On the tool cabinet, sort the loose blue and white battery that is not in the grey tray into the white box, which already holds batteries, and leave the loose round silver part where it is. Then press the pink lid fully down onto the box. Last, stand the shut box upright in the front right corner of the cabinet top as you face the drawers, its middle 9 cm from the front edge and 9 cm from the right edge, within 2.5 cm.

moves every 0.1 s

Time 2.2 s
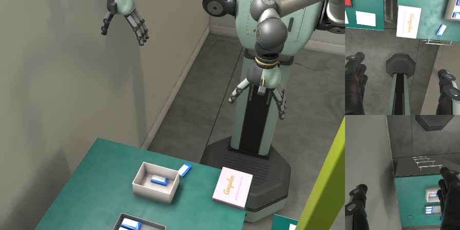C542 R457656522499600499594500467126t500425645i523574647m500574647r477574647e494589589 L561674450500600501405500532126t500576645i523426647m500426647r477426647e620601504

R502499501 L502499501
R501500502
R498502507499499500500
R493507514498497500500
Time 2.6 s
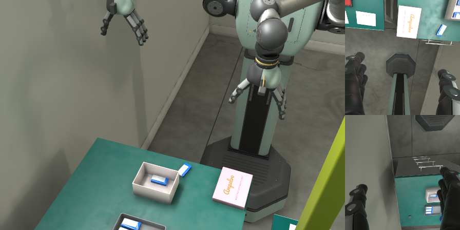C542 R456657524500600499595500468126t500425645i523574647m500574647r477574647e494589590 L561674450500600501405500532126t500576645i523426647m500426647r477426647e620601504

R490514522497494501500
R489522525496492501500
R491529525494490500500
R497534520493487500500
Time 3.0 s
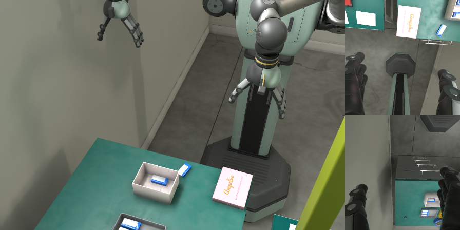C542 R451668534500600491598498481126t500425645i523574647m500574647r477574647e486596605 L561673450500600501405500532126t500576645i523426647m500426647r477426647e620601504

R504537512491485500500
R512537502490485500500
R518534495490485500500
R522528490490485501500
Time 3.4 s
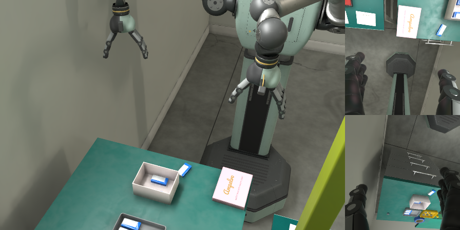C542 R456684533504597477600497504126t500425645i523574647m500574647r477574647e476612620 L561673450500600501405500532126t500576645i523426647m500426647r477426647e620602504

R522520488491487501500 L502500501
R520514489492490501500
R513507494495494500500
R506502498498498500500
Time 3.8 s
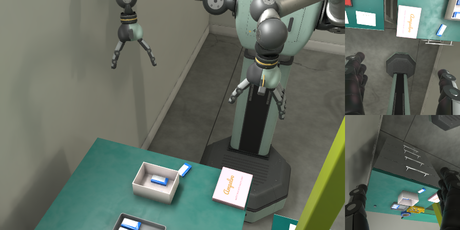C542 R463690529507595469598499517126t500425645i523574647m500574647r477574647e473622625 L561674450500600501405500532126t500576645i523426647m500426647r477426647e620602504

hold
hold
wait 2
R502498502
hold
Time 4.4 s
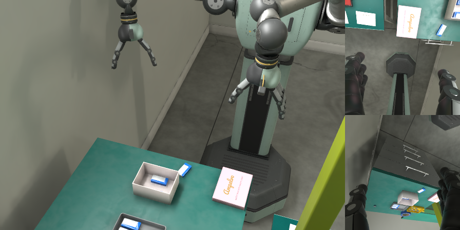C542 R463689529506595469599499517126t500425645i523574647m500574647r477574647e472622625 L561674450500600501405500532126t500576645i523426647m500426647r477426647e620602504

R503498502
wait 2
R501499501
hold
R500500501
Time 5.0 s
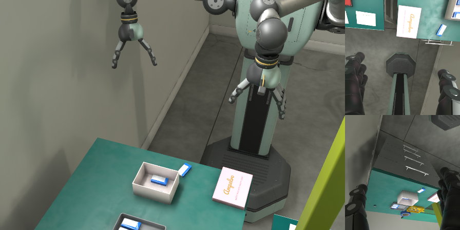C542 R463689529506595469599499517126t500425645i523574647m500574647r477574647e473622625 L561674450500600501405500532126t500576645i523426647m500426647r477426647e620602504

R499501502499500500500
R498503503498499500500
R498504504498499500500
R497506504498499500500e496512503
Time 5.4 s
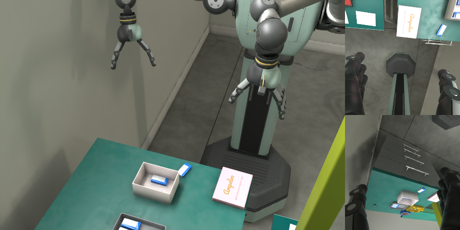C542 R462691530507594467598499518126t500425645i523574647m500574647r477574647e472624627 L561674450500600501405500532126t500576645i523426647m500426647r477426647e620602504

R497508503498499500500e495515504
R497510503497498499500e495518505
R497512502497497499500e494520504
R498513501497496500500e493522500
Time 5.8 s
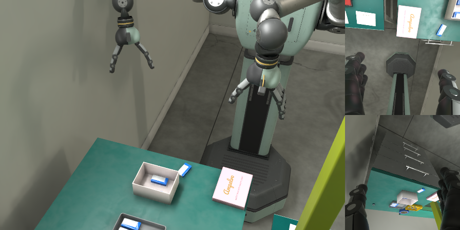C542 R460695531509593463598498521126t500425645i523574647m500574647r477574647e470632630 L561674450500600501405500532126t500576645i523426647m500426647r477426647e620602504

R500514499497496500500e493523500
R502515496497495500500e492526498
R505516494497493500500e492525494
R507517491497492501500e492525492
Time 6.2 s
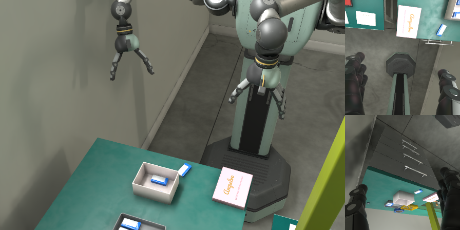C542 R460702529513591460596499529126t500425645i523574647m500574647r477574647e467642629 L561674450500600501405500532126t500576645i523426647m500426647r477426647e620602504

R508517488497491501500e491526489
R510516485497490502500e491525486
R512515483497489503500e491522484
R514514482498488503500e491520479
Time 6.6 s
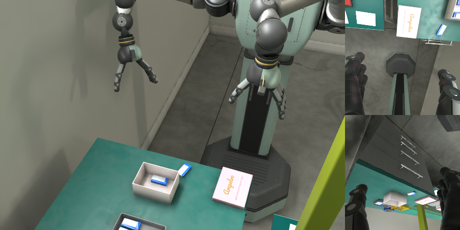C542 R464710522517589458590503543126t500425645i523574647m500574647r477574647e464652624 L561674450500600501405500532126t500576645i523426647m500426647r477426647e620602504

R515510480498487504500e492516477
R516509480498487505500e493513476
R515507480498487507500e494510475 Le497503500
R514505479499486508500e494507474
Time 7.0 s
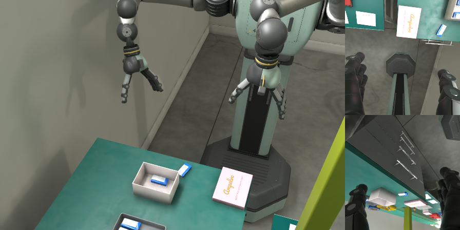C542 R469715514519590460580510559126t500425645i523574647m500574647r477574647e461657615 L561674450500600501405500532126t500576645i523426647m500426647r477426647e620602504

R514502478499485509500e495503472
R513501479499486509500e496499473
R510499482499487510500e497496475 Le497503500
R508497485500488510500e498493477
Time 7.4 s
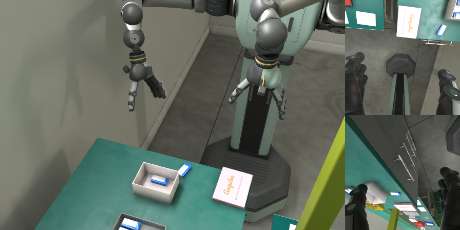C542 R474716505515591462564521574126t500425645i523574647m500574647r477574647e459657604 L561674450500600501405500532126t500576645i523426647m500426647r477426647e620602504

R506495487500488510500e500492477
R505494488500489510500e501490478
R503494489500491510500e501488481
R502494491500492509500e501490484
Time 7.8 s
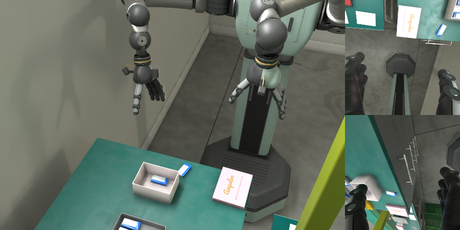C542 R475714499507593464547528584126t500425645i523574647m500574647r477574647e459653596 L561674450500600501405500532126t500576645i523426647m500426647r477426647e620602504

R501493493500493508500e501491487
R500494495501494507500e501491488
R499494496501495506500e501491490
R500495497500497505500e501494493
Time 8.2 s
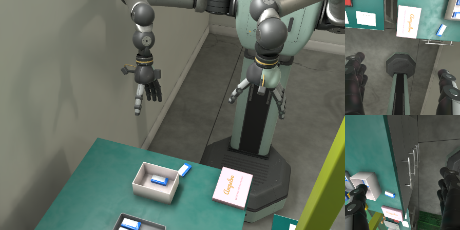C542 R475712496501594466535532588126t500425645i523574647m500574647r477574647e460649591 L561673450500600501405500532126t500576645i523426647m500426647r477426647e620602504

R500496498500498504500e501495494
hold
hold
hold
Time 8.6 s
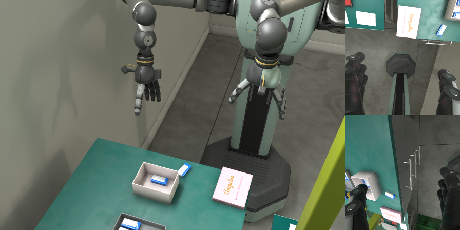C542 R474711495498594466533533589126t500425645i523574647m500574647r477574647e460648590 L561674450500600501405500532126t500576645i523426647m500426647r477426647e620602504

R504500489501500500500t500503500i500497500m500497500r500497500 L514500507
R507501475502500501500t500505500i500495500m500495500r500495500e505486470 L528500513
R510501463503500501500e511477456 L541499516
R512500455503500501500t500504500i500496500m500496500r500496500e516474450 L549500520
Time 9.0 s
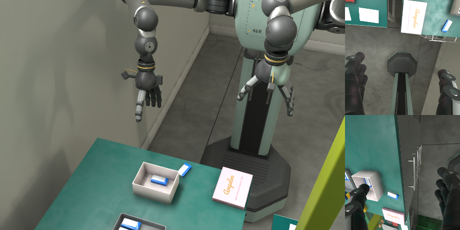C542 R476712486498595468532531590122t500429645i523569647m500569647r477569647e462642579 L570674455500600500405500532126t500576645i523426647m500426647r477426647e634597501

R511502453503500501500t500502500i500501500m500501500r500501500e521477446 L550500523
R509503452503500501500t500505502i500498501m500498501r500498501 L549499525
R509503453503500501500t500499500i500499500m500499500r500499500 L548499525
R510504452503500501500t500500499i500501500m500501500r500501500 L549499524
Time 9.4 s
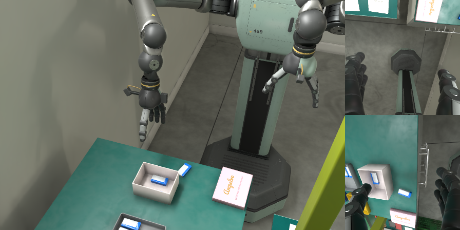C542 R480714465497596474532526591117t500432646i523567647m500567647r477567647e472635556 L591673464499600500405500532126t500576645i523426647m500426647r477426647e660593500

R511505453503500502500t500506501i500498500m500498500r500498500 L550500523e549499509
R512507453503500502500t500514502i500494501m500494501r500494501 L551500523501500500500e548500512
R511510454504500501500t500516503i500492502m500492502r500492502 L550500522
R509513456504501501500t500496498i500501499m500501499r500501499e564513443 L548499522
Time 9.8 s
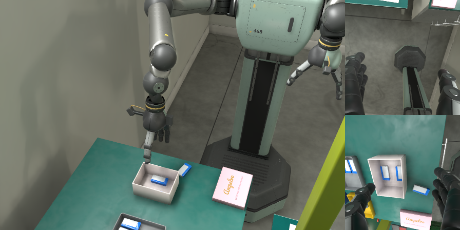C542 R483717444495598480531521593103t500442648i523563648m500563648r477563648e491637532 L613674474499600500405499532126t500576645i523426647m500426647r477426647e683594506

R507511464502501501500e562519453 L539500519
R505505474501500501500e556524463 L529499515
R502502488e536518479 L514499509
R500498497499500501500e514509492 L503499504
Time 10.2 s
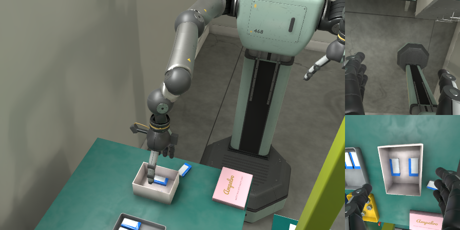C542 R486720431494598483531518593115t500434645i523566647m500566647r477566647e514644517 L626674479499600500405499532126t500576645i523426647m500426647r477426647e696596510

hold
hold
hold
hold
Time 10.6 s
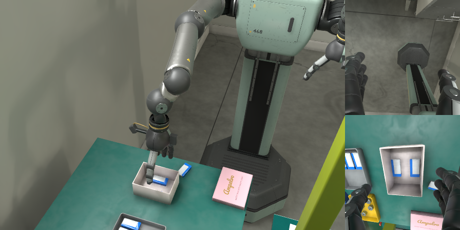C542 R485720431494598482531519593116t500433645i523566647m500566647r477566647e514645517 L626674480500600500405500532126t500576645i523426647m500426647r477426647e696596510

R502500503 L502499502
R501500504
hold
hold
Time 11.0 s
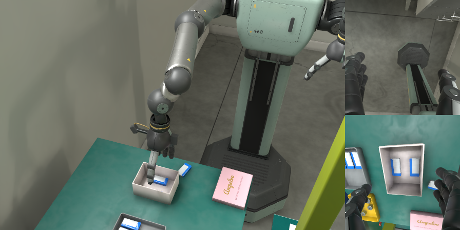C542 R486720431494598482531519593116t500433645i523566647m500566647r477566647e513645517 L626674480500600500405500532126t500576645i523426647m500426647r477426647e696596511

hold
hold
R497510500500501500500
R494521498500502500500
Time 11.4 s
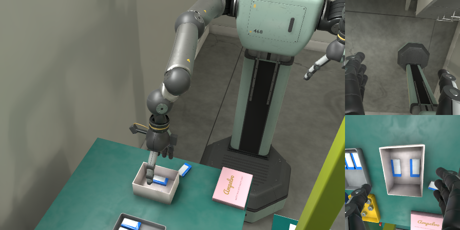C542 R485722431494598482532519593116t500433645i523566647m500566647r477566647e514646516 L626673480500600500405500532126t500576645i523426647m500426647r477426647e696596510

R497528498
R500528500499500500500
R501525503
R500517504
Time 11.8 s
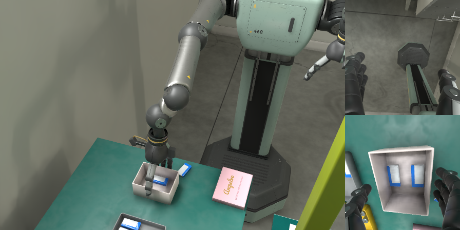C542 R484734430494598482533519593116t500433645i523566647m500566647r477566647e516655515 L626674479500600500405500532126t500576645i523426647m500426647r477426647e696596510

R500508503
R501502503
hold
Rt500503500i500498500m500498500r500498500
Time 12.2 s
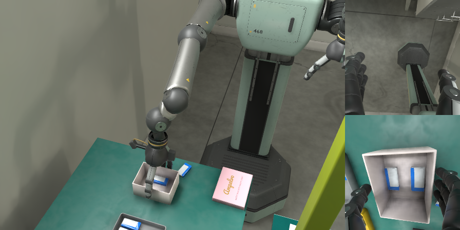C542 R484736430494598482533519593115t500433645i523566647m500566647r477566647e516656515 L626674480500600500405500532126t500576645i523426647m500426647r477426647e696596510

Rt500506500i500495500m500495500r500495500
Rt500509500i500492500m500492500r500492500
Rt500510500i500490500m500490500r500490500
Rt500508500i500489500m500489500r500489500
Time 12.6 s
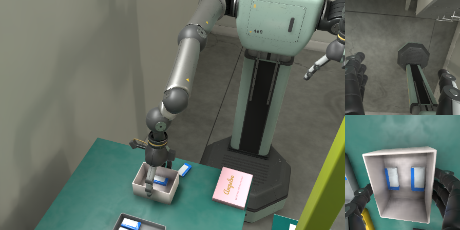C542 R484736430494598482533519593097t500442645i523557647m500557647r477557647e516656515 L626673480500600500405500532126t500576645i523426647m500426647r477426647e696596510

Rt500506500i500495500m500495500r500495500
Rt500496500i500500501m500500501r500500501
Rt500500501i500499500m500499500r500499500
Rt500503501i500498500m500497500r500497500
Ri500497500
Rt500507501i500494500m500494500r500494500
Rt500507501
hold
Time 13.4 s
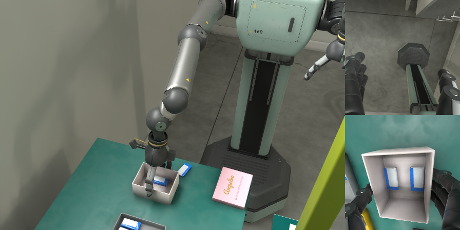C542 R484736430494598482533519593094t500441645i523553646m500553646r477553646e516656515 L626674480500600500405500532126t500576645i523426647m500426647r477426647e696596510

Rt500507501
hold
hold
R500499504
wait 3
R498492509
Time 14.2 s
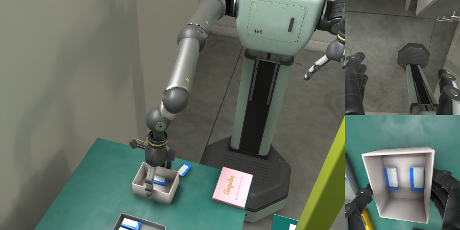C542 R484736430494598482533519593094t500441645i523553646m500553646r477553646e516656515 L626673480500600500405500532126t500576645i523426647m500426647r477426647e696596510

R494486517
R488487527
R484492535
R483496537500499500500
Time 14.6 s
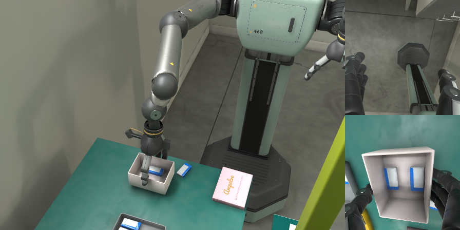C542 R479732439493598482533520592094t500441645i523553646m500553646r477553646e498647525 L626673480500600500405499532126t500576645i523426647m500426647r477426647e696596510

R484498537
R488502529
R492506520
R496509512
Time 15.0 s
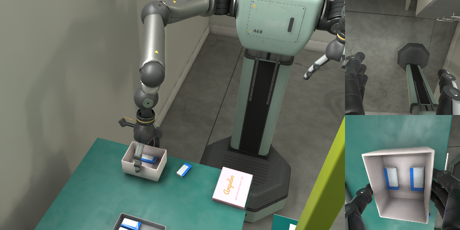C542 R474733452493598482532519593094t500441645i523553646m500553646r477553646e484646537 L626673480500600500405500532126t500576645i523426647m500426647r477426647e696596510

R498509507
R500505503
hold
R501499501
hold
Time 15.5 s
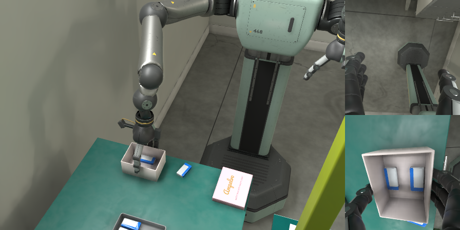C542 R473736453494598482532519593094t500441645i523553646m500553646r477553646e483647538 L626673480500600500405500532126t500576645i523426647m500426647r477426647e696596510

hold
hold
R501499500
R501499499
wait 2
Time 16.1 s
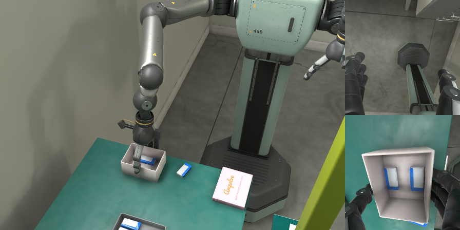C542 R473736452494598482532519593094t500441645i523553646m500553646r477553646e483647537 L626673480500600500405500532126t500576645i523426647m500426647r477426647e696596510

Rt500506501
Rt500503500i500498500m500498500r500498500
Rt500499500i500501500m500501500r500501500
hold
Ri500501500m500501500r500501500
Rt500499500i500501500m500501500r500501500
Rt500498500i500502500m500502500r500502500
Rt500495500i500506500m500506500r500506500
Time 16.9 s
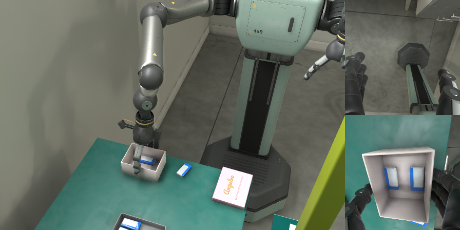C542 R473736452494598482532519593099t500438645i523555646m500555646r477555646e483647537 L626673480500600500405500532126t500576645i523426647m500426647r477426647e696596510

Rt500495500i500507500m500507500r500507500
Rt500498500
Rt500501500
hold
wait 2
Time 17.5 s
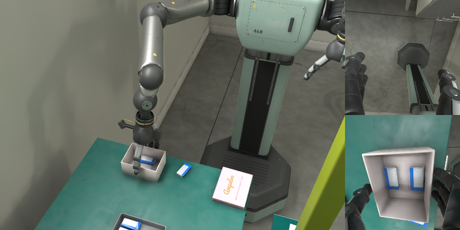C542 R473736452494598482532519593108t500436645i523562647m500562646r477562646e483647537 L626673480500600500405500532126t500576645i523426647m500426647r477426647e696596510

R501486501
R501473501
R502465501500502500500
R504466501500505499500t500503500i500498500m500498500r500498500
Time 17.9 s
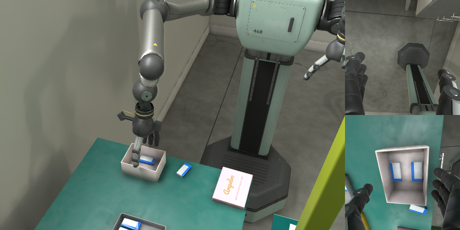C542 R473725452494598482534519592108t500436645i523562646m500562646r477562646e484642538 L626673480500600500405500532126t500576645i523426647m500426647r477426647e696596510

R508477500500511498500t500507500i500494500m500494500r500494500
R511491500501515497500t500510500i500491500m500491500r500491500
R512499500501517496500t500511500i500490500m500489500r500489500e509500490
R512501500501518496500i500489500m500489500r500489500e509498491
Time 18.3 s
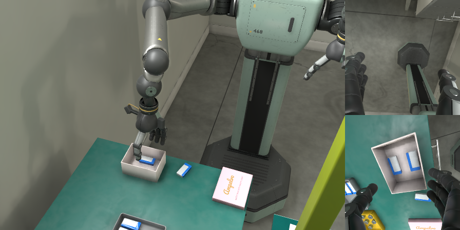C542 R478722452495599484555516582087t500446645i523552646m500551646r477552646e486640536 L626674480500600500405500532126t500576645i523426647m500426647r477426647e696596510

R512501500501517497500t500506500i500489500m500489500r500489500e510497491
R512500500501517497500t500505500i500489500m500489500r500489500e510499491
R512500500501517497500t500506500i500489500m500489500r500489500e510501490
R512501500501517497500t500508500i500488500m500488500r500488500e509500492
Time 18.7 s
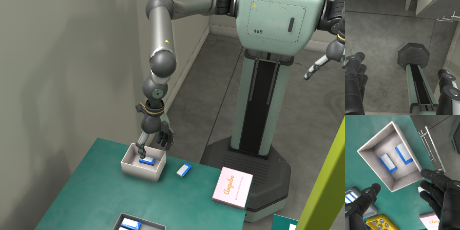C542 R483722451496599487575512565069t500452645i523539646m500538646r477538646e489639534 L626673480500600500405500532126t500576645i523426647m500426647r477426647e696596510

R512502500501518497500t500509500i500489500m500489500r500489500e509500492
R512501500501518498500t500510500i500495500m500495500r500495500e509501492
R512501500501517498500t500510500i500496500m500496500r500496500e510500491
R512501500501517498500t500511500e510500492
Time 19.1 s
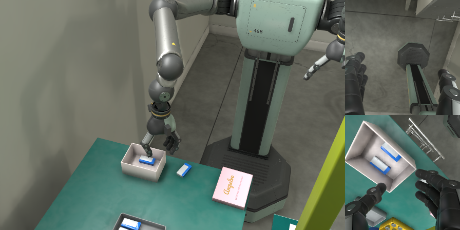C542 R488723451496599490590508543050t500462645i523531647m500530646r477531646e492638531 L626673480500600500405500532126t500576645i523426647m500426647r477426647e696596510

R512500500501518498500t500502500e510501492
R512501500501518498500t500509498i500493499m500494499r500494499e511501491
R513501500501517498500t500502500i500499500m500499500r500499500e511499492
R513501500501517498500t500503500i500499500m500499500r500499500e511501491
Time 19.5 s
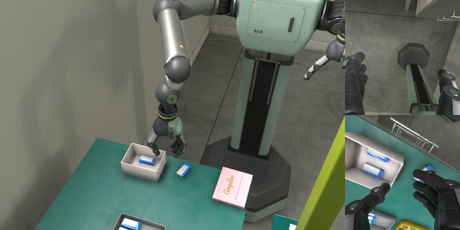C542 R493724450497600492598505518041t500468644i523527646m500527646r477527646e495638529 L626674480500600500405500532126t500576645i523426647m500426647r477426647e696596510

R512500500501518498500i500502501m500502501r500502501e510502492
R512501500501518498500i500502500e511500492
R512501500502517498500
R512501500502517498500
